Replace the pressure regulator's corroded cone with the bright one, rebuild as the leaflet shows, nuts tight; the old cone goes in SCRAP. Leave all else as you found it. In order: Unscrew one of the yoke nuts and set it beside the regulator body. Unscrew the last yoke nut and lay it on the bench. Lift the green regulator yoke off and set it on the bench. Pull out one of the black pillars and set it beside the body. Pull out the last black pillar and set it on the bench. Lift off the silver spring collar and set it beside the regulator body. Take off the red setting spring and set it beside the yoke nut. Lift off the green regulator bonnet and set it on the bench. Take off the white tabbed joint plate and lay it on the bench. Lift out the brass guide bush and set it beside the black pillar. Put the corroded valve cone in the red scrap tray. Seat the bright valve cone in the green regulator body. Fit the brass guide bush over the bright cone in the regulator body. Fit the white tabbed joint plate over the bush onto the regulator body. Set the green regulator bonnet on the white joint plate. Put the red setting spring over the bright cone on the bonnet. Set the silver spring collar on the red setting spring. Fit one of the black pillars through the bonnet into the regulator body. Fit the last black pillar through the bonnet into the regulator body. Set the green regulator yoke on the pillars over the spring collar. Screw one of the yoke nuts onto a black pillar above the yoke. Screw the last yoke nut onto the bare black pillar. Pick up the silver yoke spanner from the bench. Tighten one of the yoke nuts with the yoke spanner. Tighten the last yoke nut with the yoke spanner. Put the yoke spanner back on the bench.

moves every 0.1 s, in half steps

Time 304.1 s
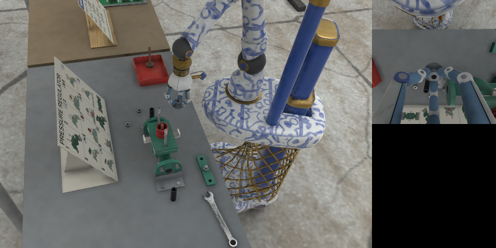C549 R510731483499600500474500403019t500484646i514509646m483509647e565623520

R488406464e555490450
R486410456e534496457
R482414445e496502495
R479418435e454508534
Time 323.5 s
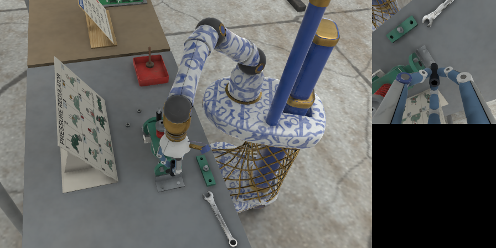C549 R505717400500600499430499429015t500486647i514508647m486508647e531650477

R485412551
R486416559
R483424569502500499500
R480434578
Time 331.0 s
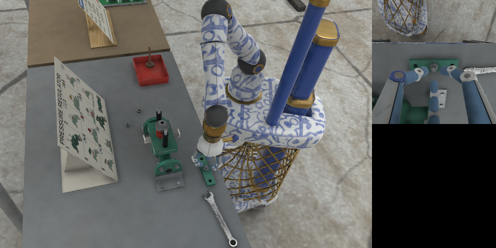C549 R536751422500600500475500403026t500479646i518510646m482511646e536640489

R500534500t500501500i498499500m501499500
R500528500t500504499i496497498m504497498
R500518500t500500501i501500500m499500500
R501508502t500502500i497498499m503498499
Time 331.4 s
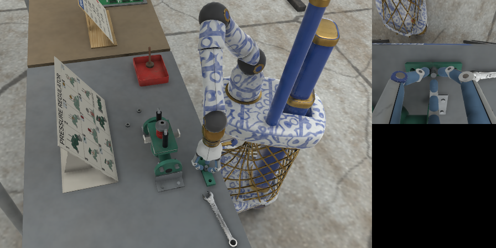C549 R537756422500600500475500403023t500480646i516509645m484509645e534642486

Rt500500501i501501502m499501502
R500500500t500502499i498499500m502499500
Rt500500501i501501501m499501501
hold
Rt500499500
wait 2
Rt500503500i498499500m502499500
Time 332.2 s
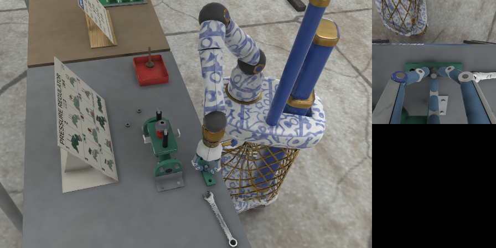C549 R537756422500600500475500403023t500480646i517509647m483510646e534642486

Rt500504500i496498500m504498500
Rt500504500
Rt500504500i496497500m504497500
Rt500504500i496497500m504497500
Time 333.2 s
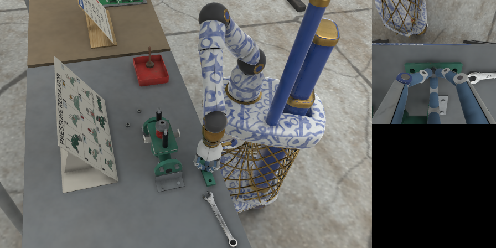C549 R537756422500600500475500403007t500487646i510506647m491505647e534642486

R500488500
R500474500m515491490
R498454501i484490489
R499432503
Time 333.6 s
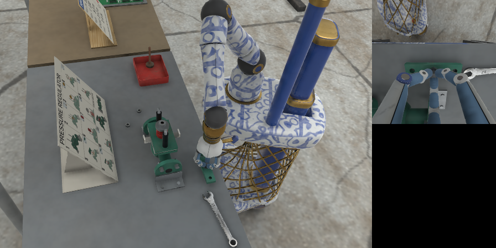C549 R536750422500600500475500403007t500488646i509506646m491505646e536640488

R493412504
R489400506
R482398508e526472540
R475398508e523478539
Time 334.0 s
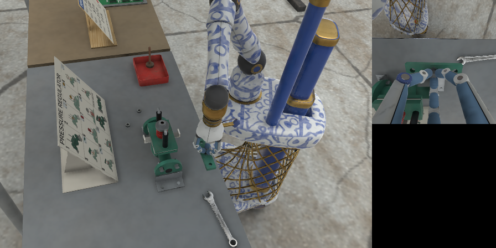C549 R533729423500600499475499403007t500488646i509506646m491505646e542633497

R466402513e524480534
R459406516e522484528
R450412521e515488525
R441420524e505494522
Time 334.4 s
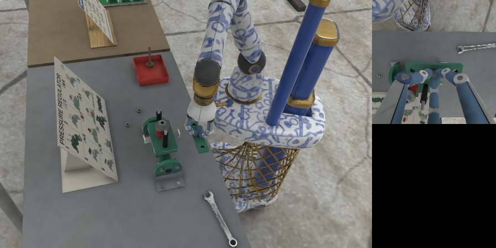C549 R524709427501600499475499403007t500488646i509506646m491505646e547630504

R429428528501500502500e496500518
R423440530
R416454534
R413468535
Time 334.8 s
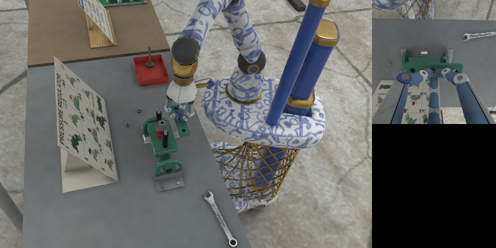C549 R507698434500600499475499403007t500488646i509506646m491505646e544630508

R418486533
R432502529
R460514518
R484518508501502502500
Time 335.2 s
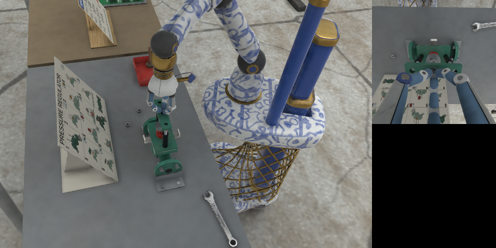C549 R495699439500600500475500403007t500488646i509506646m491505646e539633509

R498512501
Rt500513493i484491490m515492491
hold
hold
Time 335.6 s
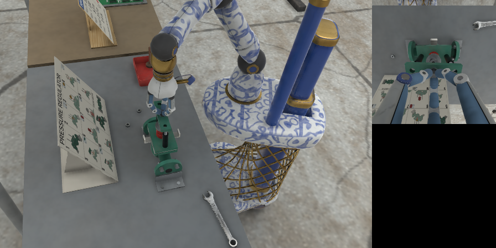C549 R495701439500600500474500403007t500488646i509506646m491505646e538634509

hold
R503498501500498500500
R503500501
R500502500500496500500
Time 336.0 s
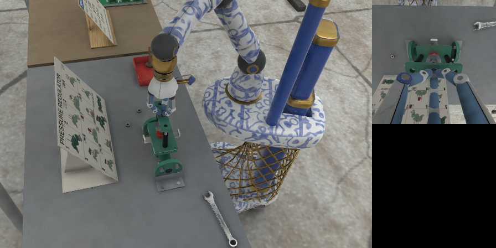C549 R495701439500600500475500403007t500488646i509506646m491505646e538634509

R500502500
R502502499500498500500
R503504501
R500506500
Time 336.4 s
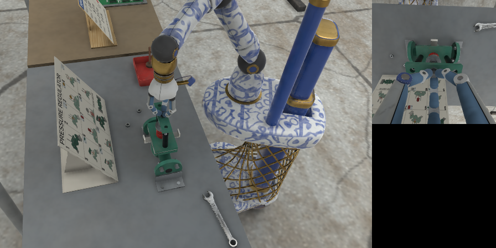C549 R495703439500600500477500403007t500488646i509506646m491506646e538634509

R500508500
R500508500
R501506502
R501506502
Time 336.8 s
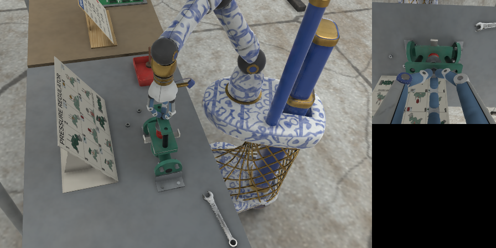C549 R495705439500600500477500403007t500488646i509506646m491506646e538634509

R500506500
R500506500
R500508500m516493490
R501508502
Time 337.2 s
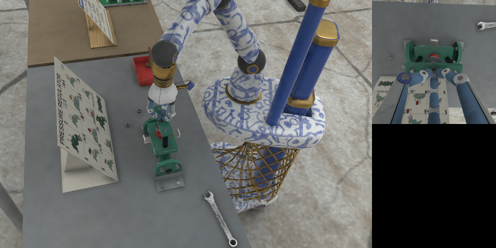C549 R495707439500600500477500403007t500488646i509506646m491506646e537634509

R503506501
R502504499
hold
R500498500
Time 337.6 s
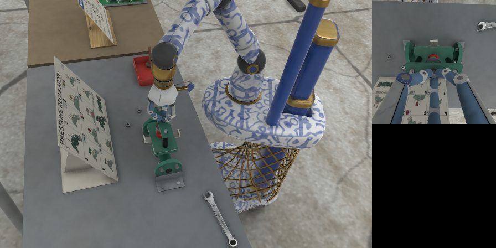C549 R495708439500600500477500403007t500488646i509506646m491506646e537634509

hold
hold
Rt500507497i492495496m508496496
Rt500501500i499500500m501500500
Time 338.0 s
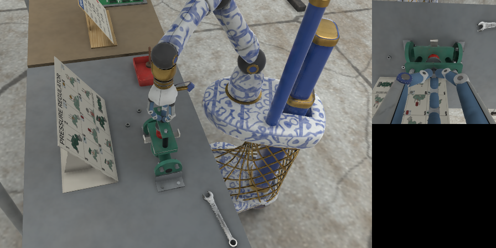C549 R495708439500600500477500403007t500488646i510506647m491506647e537634509

R500496500t500499500i501500500m499500500
R500494500t500498499i501501499m499501499
R500488500t500498499i501501499m499501499
R499480503500498500500t500498500i502501500m498501500
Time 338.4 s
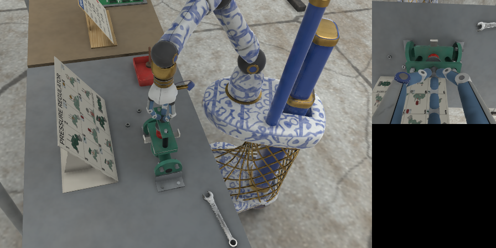C549 R495706439500600500477500403012t500485646i511508646m489507646e537634509

R490466514500488500500t500495500i506503500m494503500
R475458527500478500500t500496501m494503500
R453470549500466500500t500497501m495502500e485508530
R436490568500458500500e473516540
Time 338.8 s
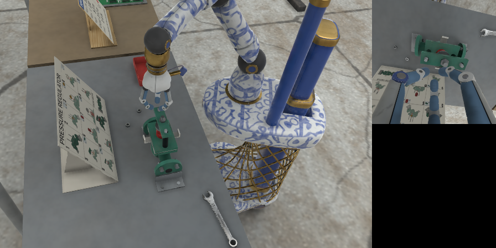C549 R488700447500600499496499400023t500481647i516510647m484510646e536634513

R427514577502454499500t500499500i501500500
R430530574503452501500
R434546568501450502500
R439560564500450500500
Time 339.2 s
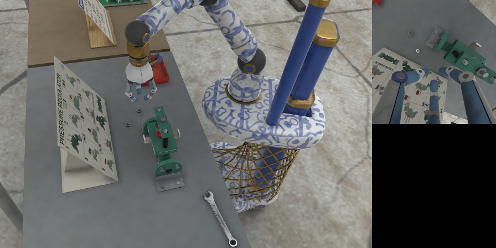C549 R473707463500600499532499405024t500480646i517510647m483510646e530640522

R446574558500450500500
R451582550501452502500
R461590540501452502500
R469596533501452502500e460548532
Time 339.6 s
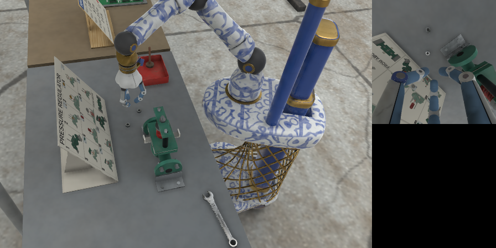C549 R464726473501600500563499423024t500480646i517510647m483510646e521648529

R477600525501452502500e461552530
R483600518499452503500
R491594509499456503500
R494582506501462502500
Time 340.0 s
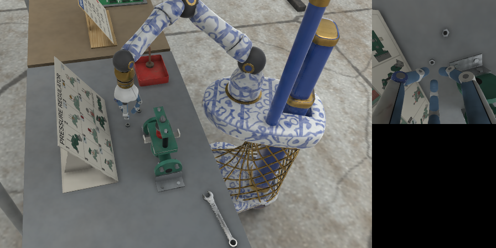C549 R461747476500600500586500448024t500480646i517510647m483510646e514660534

R497560503501472502500
R500536500500484500500
R502516499500494500500
hold
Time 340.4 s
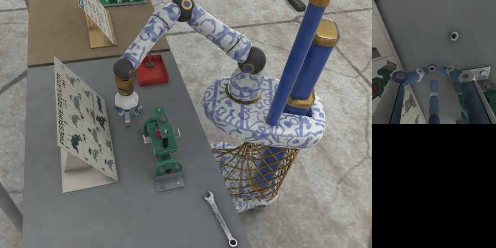C549 R460754476500600500591500458024t500480646i517510647m483510646e511664535

R500498500
hold
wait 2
R500500500500496500500
R500500500500492500500
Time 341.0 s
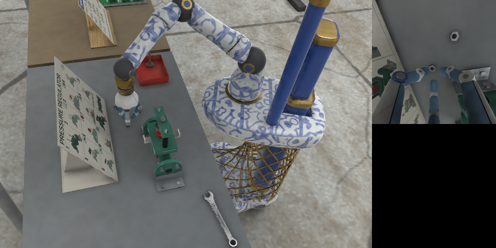C549 R460754476500600500591500459024t500480646i517510647m483510646e511664535

R498500501500484500500
R496498499500478500500
R496498499501472502500
R497500499499468503500
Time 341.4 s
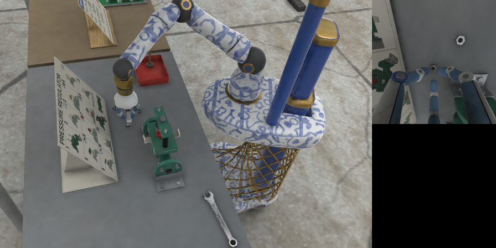C549 R460754476500600500597500476024t500480646i517510647m483510646e510665535

R497500499500470500500e494514508
R496500499500474500500
R496500501500482500500
R500498500500490500500
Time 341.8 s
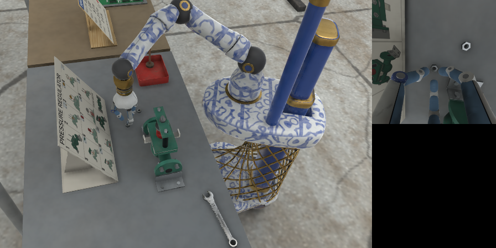C549 R459754476500600500600500492024t500480646i517510647m483510646e509667536

R500498500500496500500
R500500500500498500500
R500500500
hold
hold
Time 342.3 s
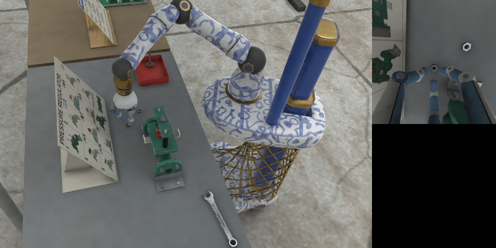C549 R459754476500600500600500494024t500480646i517510647m483510646e509668536

R500508500
R500516500
R502526499
R502532499500498500500
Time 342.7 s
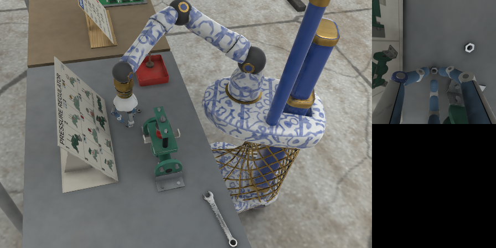C549 R459758476500600500600500494024t500480646i517510647m483510646e508669536

R500530500
R500520500
R500508500
hold
